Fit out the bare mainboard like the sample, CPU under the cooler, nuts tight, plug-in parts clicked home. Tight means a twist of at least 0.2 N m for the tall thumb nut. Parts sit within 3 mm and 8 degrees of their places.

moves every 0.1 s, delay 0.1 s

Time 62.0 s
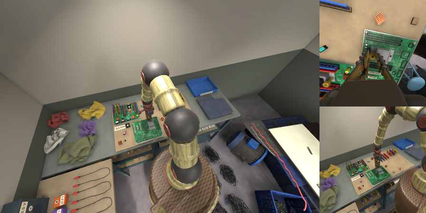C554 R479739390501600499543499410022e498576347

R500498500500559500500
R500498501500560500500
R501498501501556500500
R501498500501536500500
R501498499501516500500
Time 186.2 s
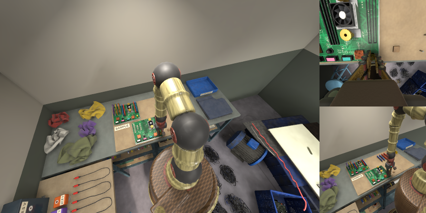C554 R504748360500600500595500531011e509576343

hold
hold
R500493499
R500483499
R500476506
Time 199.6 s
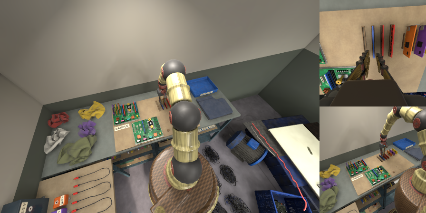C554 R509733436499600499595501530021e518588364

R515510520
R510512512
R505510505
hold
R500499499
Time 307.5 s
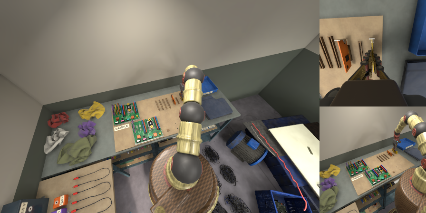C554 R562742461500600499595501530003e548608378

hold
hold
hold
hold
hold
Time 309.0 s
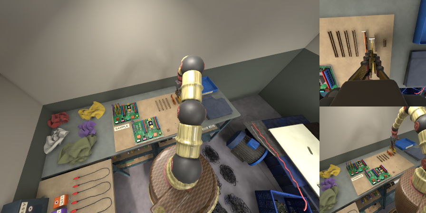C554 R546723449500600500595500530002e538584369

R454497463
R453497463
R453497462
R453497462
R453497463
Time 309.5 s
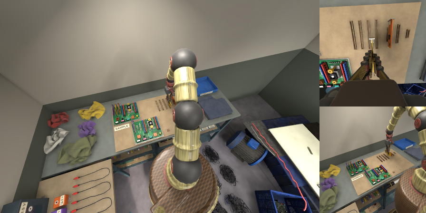C554 R520722428500600500595500530002e522571359

R453497462
R453497463
R454497462
R454497463
R453497463
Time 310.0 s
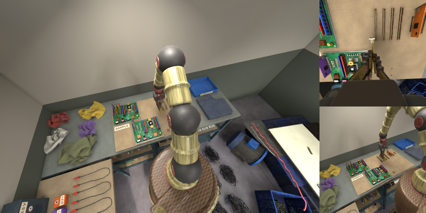C554 R498721412500600500595500530002e511566353

R453498463
R453498463
R453497463
R454497463
R457500465
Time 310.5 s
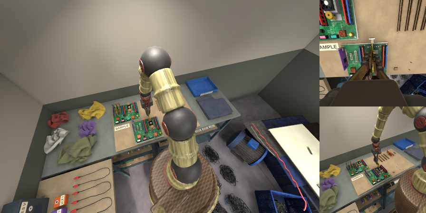C554 R474721393500600500595500530002e497562343

R462503469
R468507475
R474511480
R480518485
R485522488
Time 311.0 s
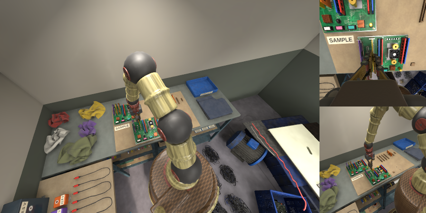C554 R455724379500600500595500530002e485563337

R492522492
R497517496
R500509499
hold
R502498500
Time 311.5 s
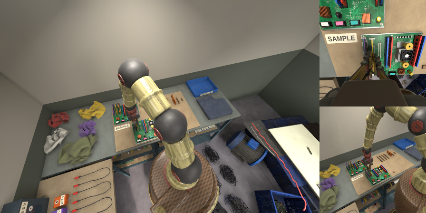C554 R451734375500600500595500530002e479570339

hold
hold
Re491499508
Re491499508
Re492501507
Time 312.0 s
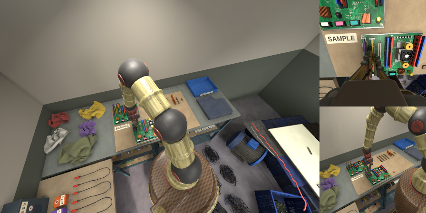C554 R451734375500600500595500530002e479570339

R502499500
R502502501
R502504501
R502505500
R502505500
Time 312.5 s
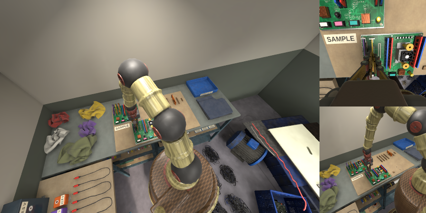C554 R451735375500600499595500530002e478571340

R502507500
R501509499
R501513499
R501518500500500499500
R501521500
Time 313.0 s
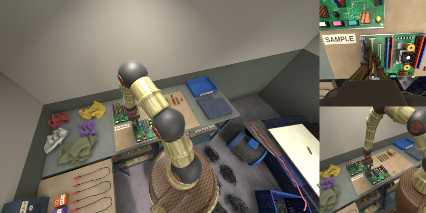C553 R450737376500600500595500530002e476573343

R502522499
R502518499
hold
hold
R502511499
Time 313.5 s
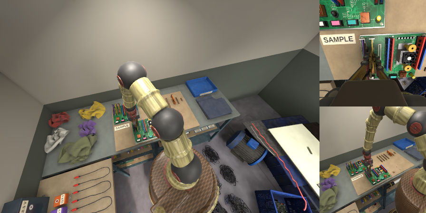C553 R449739378501600500595499530002e474575345

R501504499
R501500499
R501497499
hold
hold
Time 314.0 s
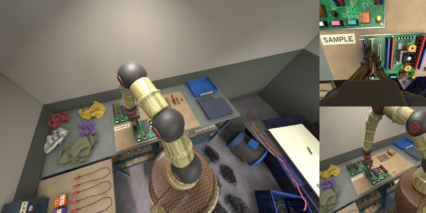C554 R451738375501600500595499530002e477574341

R501497499500500501510
R501497499500500501507
hold
hold
hold
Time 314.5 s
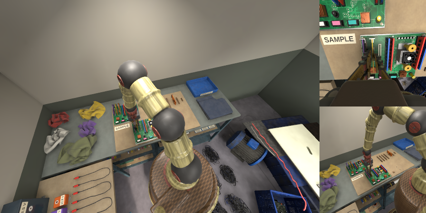C554 R451738375500600500595500530015e477573341

hold
R501497500
R502489500
R504480502500500500506
R514476511
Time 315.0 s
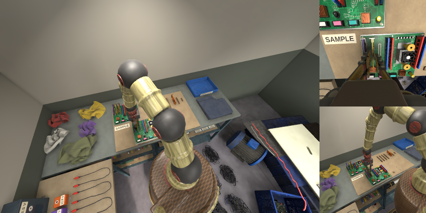C554 R451736375500600500595500530013e478572340

R526479522
R537487531
R542493536
R544497537
R543498537
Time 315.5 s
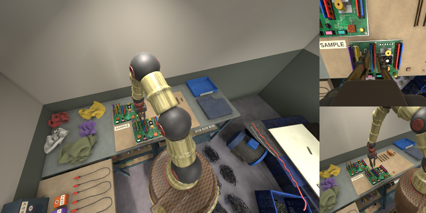C554 R466729389500600499595500530019e489567344

R543498537
R543498536
R543499537
R543499537
R542499536
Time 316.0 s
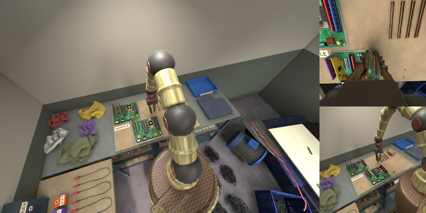C554 R488728408500600499595501530019e503570354

R542498536
R542499536
R542499536
R542498535
R542498536
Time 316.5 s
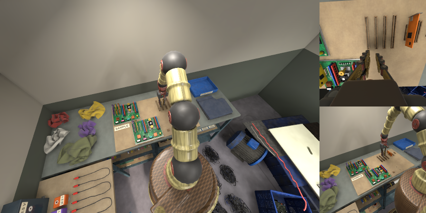C554 R510729427500600499595501530019e517576362

R542498536
R540499534
R536499531
R531501525
R526501522
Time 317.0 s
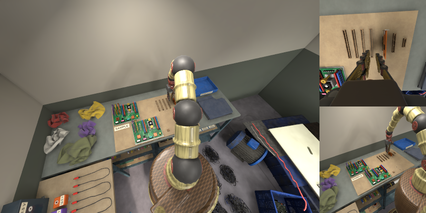C554 R530729445500600499595501530019e529585369

R523503519
R517506514
R511507509
R505505503
hold
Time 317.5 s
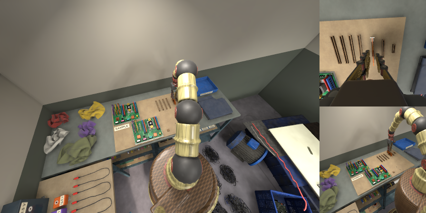C554 R539733454500600499595500530019e534594374

hold
hold
hold
R499505498
R499511499
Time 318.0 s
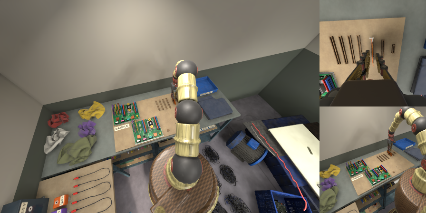C554 R539733454500600500595500530019e535594374

R499514498
R500512499
R500511498
R500509498
R500504499
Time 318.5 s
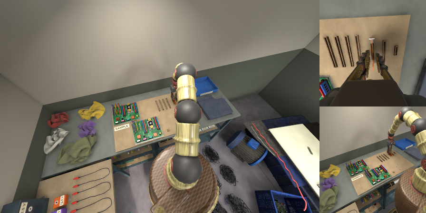C554 R539741454500600500595500530019e535600376

hold
hold
R500498498500499500481
hold
hold
hold
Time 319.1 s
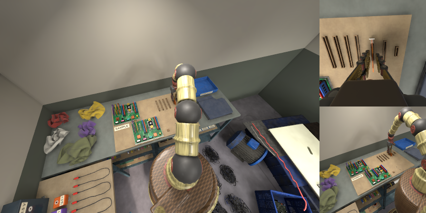C554 R539742454500600500595500531019e535601376

hold
hold
hold
hold
hold
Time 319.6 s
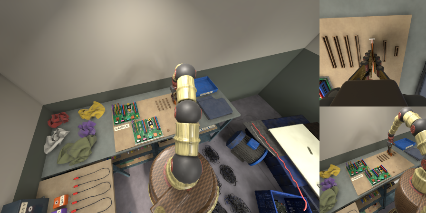C554 R539742454500600500595500531003e535601376

hold
hold
hold
R500491498
R499484498
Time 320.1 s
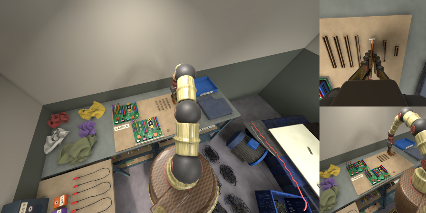C554 R539742454500600500595500531002e535601376

R497474496
R493468492
R483465483
R472468473
R464477466
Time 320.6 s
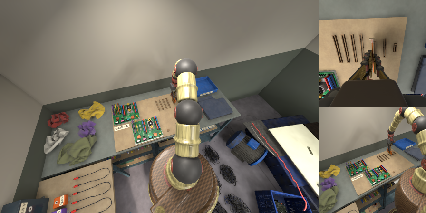C554 R536730450500600500595500531002e532590371

R460486462
R459493460499501501500
R459496460
R459497460
R458497460
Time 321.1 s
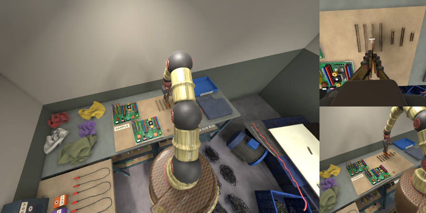C554 R514723430500600500595500530002e519573360

R458496460
R458496459
R459496460
R459496460
R459496460
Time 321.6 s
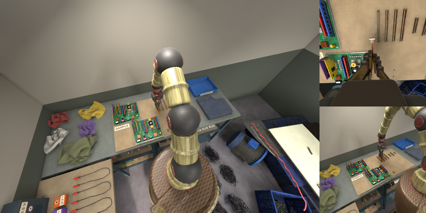C554 R495722412500600500595500530002e510567353

R458497459
R458497460
R459497461
R463499464
R467503468
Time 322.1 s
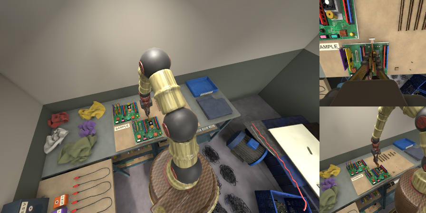C554 R473721392500600500595500530002e497562342

R473507474
R478511479
R483517483
R487522487
R492521492
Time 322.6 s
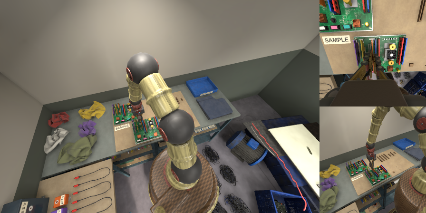C554 R460727380500600500595500530002e487565338

R497517496500500500500
R501508498
R502502499
hold
hold
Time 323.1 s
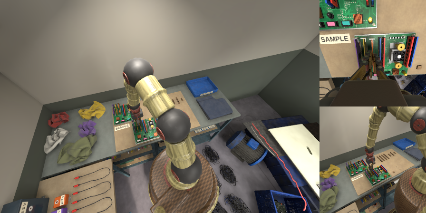C554 R457734377500600500595500530002e483570340

hold
hold
hold
R502498501
hold
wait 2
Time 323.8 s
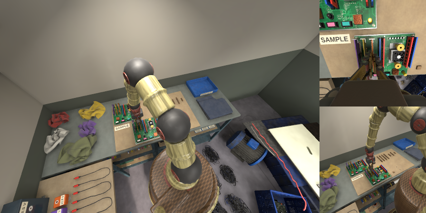C554 R457734378500600500595500530002e483570341

R501502499
R501504499
R501505499
R501504500
R502506499
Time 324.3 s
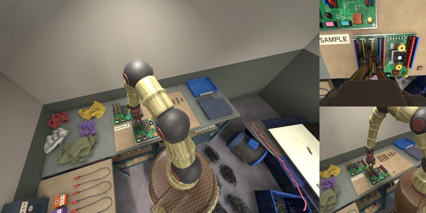C554 R457736378500600500595500530002e483572341

R502508499
R502512499
R501516499
R501520499500500500500
R502523499
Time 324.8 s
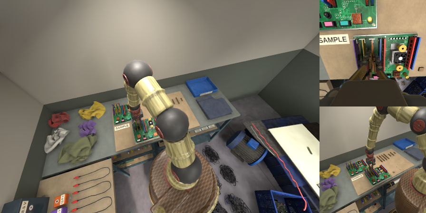C553 R456738379500600500595500530002e481574344

R502519499
hold
hold
R502512499
R502505499
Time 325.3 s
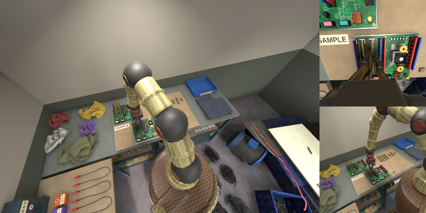C553 R456739380500600500595500530002e480575346

R501501499
R501498499
R501497499
hold
hold
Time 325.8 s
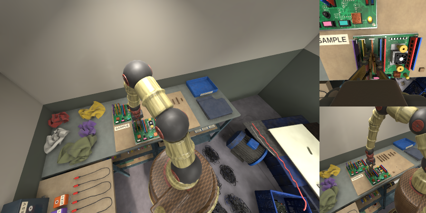C554 R457739378500600500595500530002e482573342

R502497499500500501510
R502497499500500501507
hold
R501497499
hold
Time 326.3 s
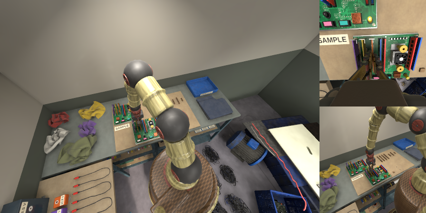C554 R458739377500600500595500530003e482573342

hold
hold
hold
R501495500
R501486500
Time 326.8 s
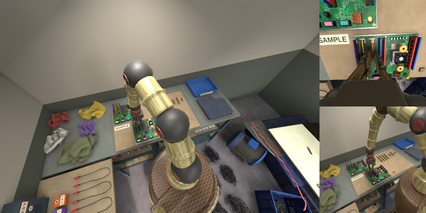C554 R457738377500600500595500530013e482573342

R503476499
R505470498
R510465497500500500540
R517461496499500500540
R521461495499500500540
